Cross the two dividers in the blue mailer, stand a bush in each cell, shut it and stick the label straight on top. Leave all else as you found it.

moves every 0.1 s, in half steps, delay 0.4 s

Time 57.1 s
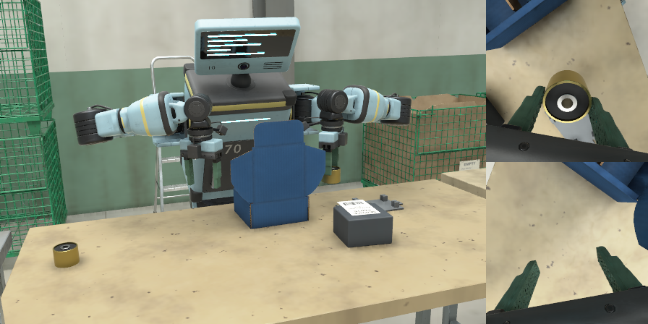C514 R467595564501600501589500455076e391554580 L566598605500600500546500589058e627558649

R424508424
R424508424e483500513
R424508424e492498507
R424506424e497498503
R424508424
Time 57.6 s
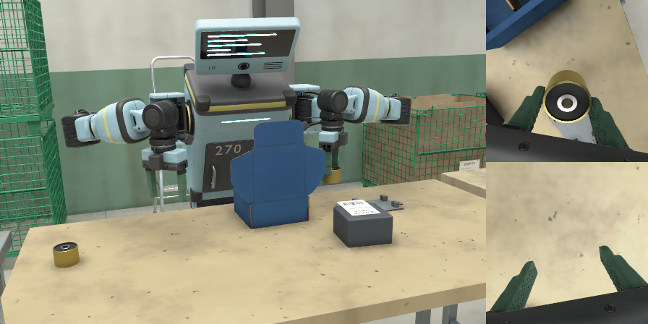C514 R446597543500600501589500455083e382556586 L566597605500600500546500589058e627558649

R425508422
R426508424
R432506430496500501500
R446506445
R466504462
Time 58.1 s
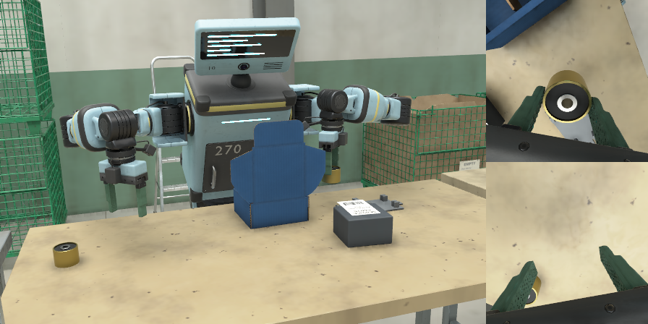C514 R424599521500600501589500455083e382556586 L566597605500600500546500589058e627558648

R484500480
hold
hold
hold
hold
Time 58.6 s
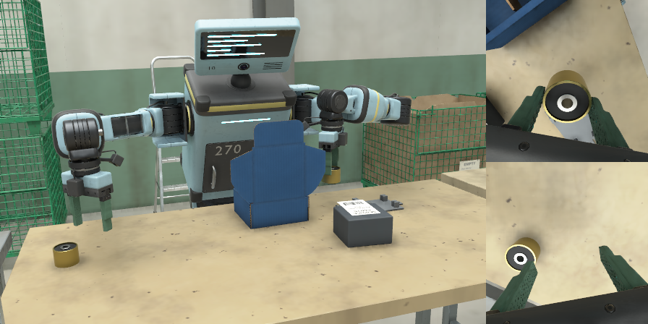C514 R412601508500600500589500455083e387556582 L566597604500600500546500589058e627558648

hold
R502500499
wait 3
B499498500
B494491500
B487483500
B481476501
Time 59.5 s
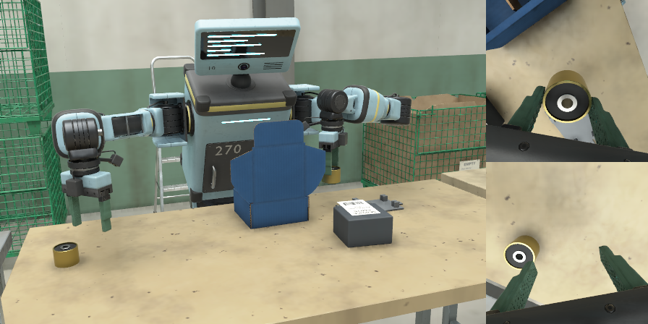C514 R412600508500600500589500455083e387556582 L566597605500600500546500589058e627558648

B478472501
B478472500
R501500498 B481477500
B487484501
B494492501
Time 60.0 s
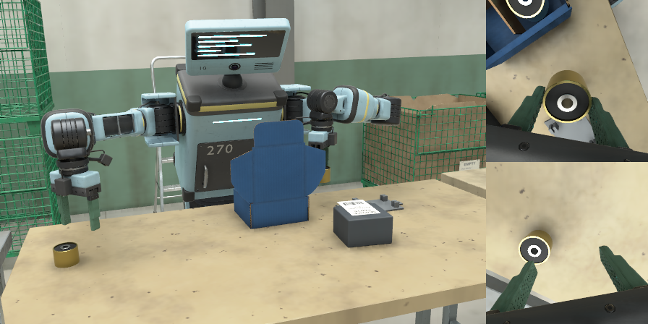C514 R401600512500600500589500455083e376556586 L555597609500600500546500589058e616558653

hold
hold
hold
hold
hold
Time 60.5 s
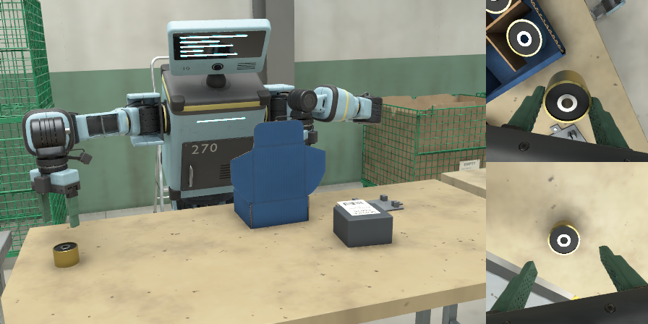C514 R392600516500600500589500455083e367556589 L545597613500600500546500589058e606558657

hold
hold
L491486484
L481476464
L464478442
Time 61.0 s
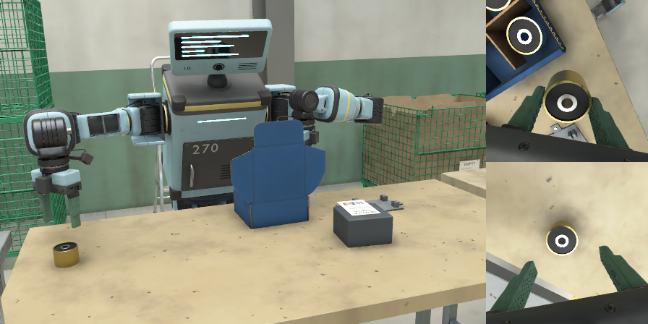C514 R392600515500600500589500455083e367556589 L546597612500600500546500589058e607558657

L450490429e451476433
L445504424e448470436
L446514430498498501500
L458516448
L471512465
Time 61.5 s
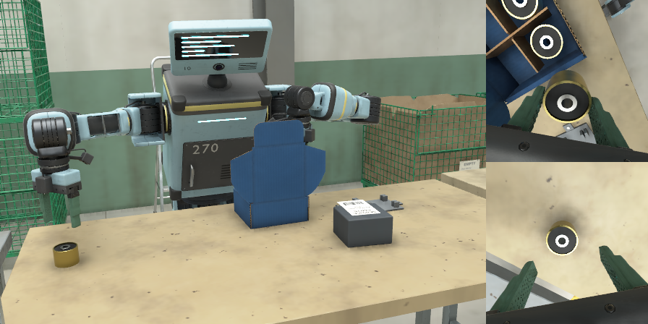C514 R392600515500600500589500455083e367556589 L539594601500600501546499589058e599555645

L486506481
L494500495
hold
hold
R497520505 L507504481
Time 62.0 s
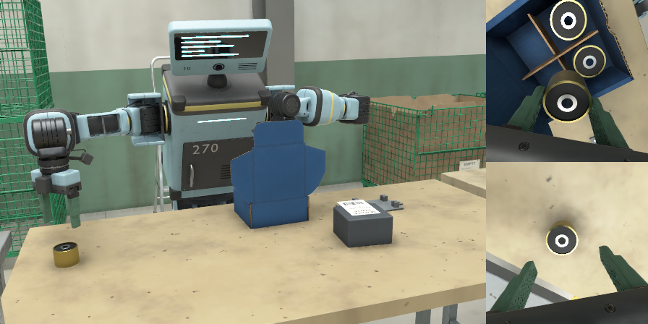C514 R392600515500600500589500455083e367556589 L529597588500600500545500589058e589554634

R496540509500500500494 L512514463
R495558510 L509534468
R496564507500500500497 L504550484
R497558505 L503556495
R498544501 L502548499
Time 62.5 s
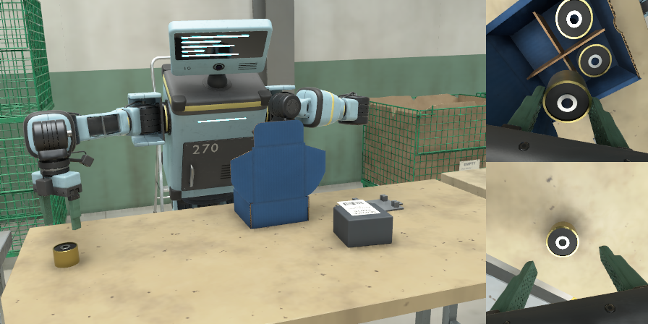C514 R392605517500600500589500455077e366558590 L530599584500600500545500589058e588555633

R498528501 L501542502
R500514500500500500460 L498536501502500499500
R500506500500500500460 L498532501
R500502500500500500469 L498528501502500499510
L500518500502500499504
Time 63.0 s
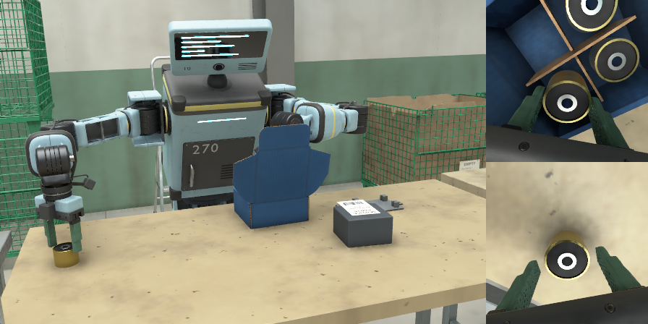C514 R391618517500600500589500455074e364563591 L530613582500600499545501589058e588562633

R500498500
R500478500
R502454501 L502498499
R514432506 L502478501
R530424516 L500452500e499470498
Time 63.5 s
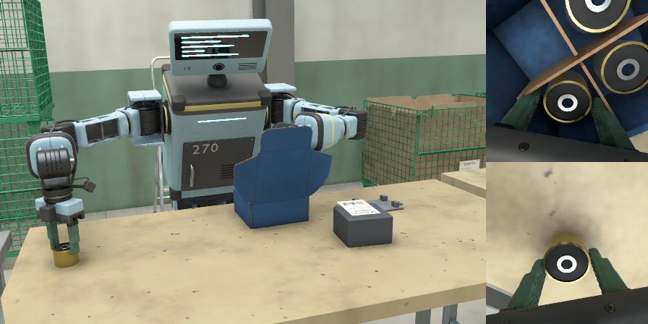C514 R391619518500600500589500455057e364564591 L530618582501600500545500589062e587565633

R556444534 L500426500e499456498
R577472550 L499414504501498502500
R589486555502500499500 L495420524501494502500
R591484557e508492493 L493434542499490504504
R591484557e514490490 L504456534499480511500
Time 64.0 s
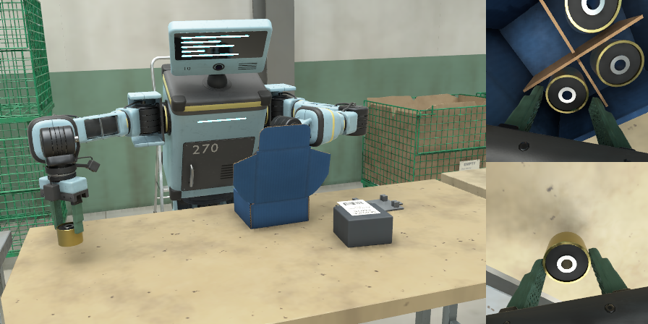C514 R398604522500600499589500455057e363559592 L530609582501600500545500589062e587560633

R591484557e516492489 L514472519500470515504
R591486557e526494482 L520482513501468516500
R591486557e530494481 L522480510499468517503
R591486557502500499500e534494480 L522484510499468517500
R590484557e545492475 L524486512499468517503
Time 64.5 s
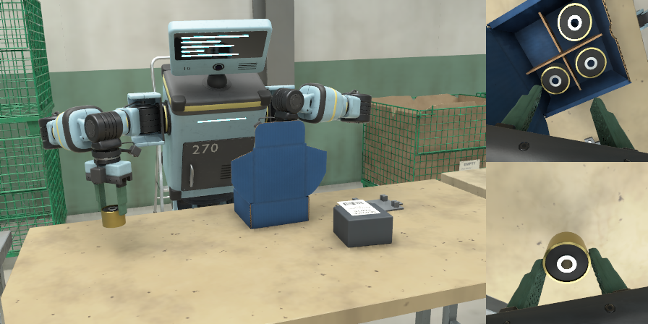C514 R422600538500600499589500455057e365557590 L531593589493600499531503595070e593554638

R591484555e550494473 L527490515499468517500
R591486555e555492474 L530494516499468517504
R591484555e561488474 L532498518499468517500
R591484555e566484477 L535502519499468517503
R590488553e569490478 L535504521498468515500
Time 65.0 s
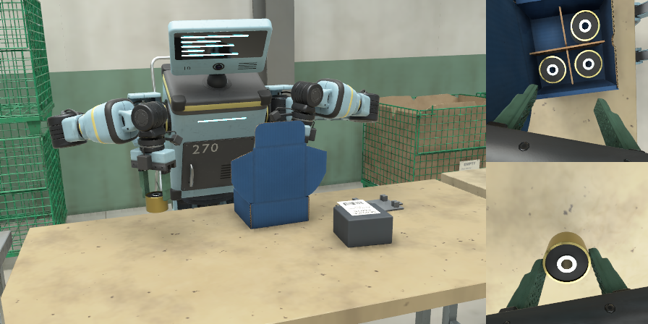C514 R446597553499600500589500455057e376556584 L537589593478597493499507600076e602555649

R592486550e574488481 L537502519498468515500
R592494550e585490484 L537510520501468516500
R596488545e588484489 L539502518499466517500
R599500538 L537508520499468517500
R599506532 L537508519498470515500
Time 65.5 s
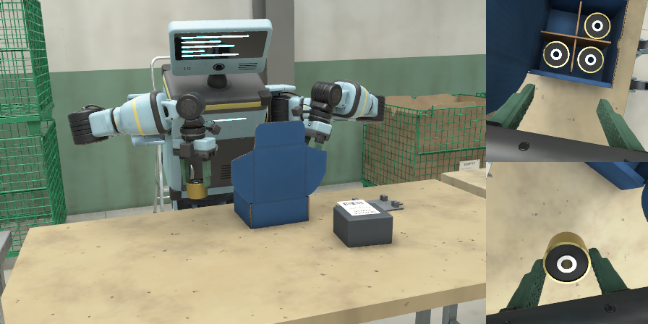C514 R471594568499600500589500455057e395553577 L547590598467593483468506594083e611559665

R598508522 L529502513499478511500
R592516515 L517502510500486508500
R571516508 L507502504499492504500
R547510505
R523504502
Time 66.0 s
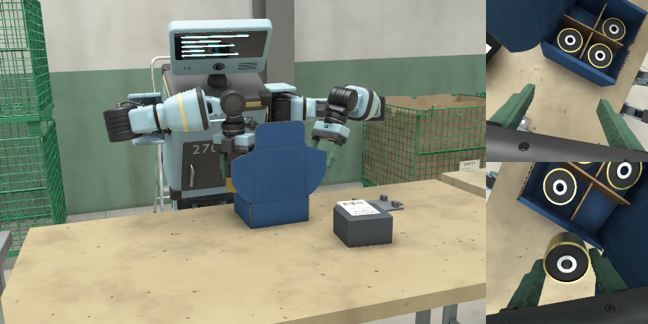C514 R499594578499600500589500455057e421551576 L557591602461587471442501581083e616561683

hold
hold
hold
hold
R504514491502500499500 L505490482499506504493
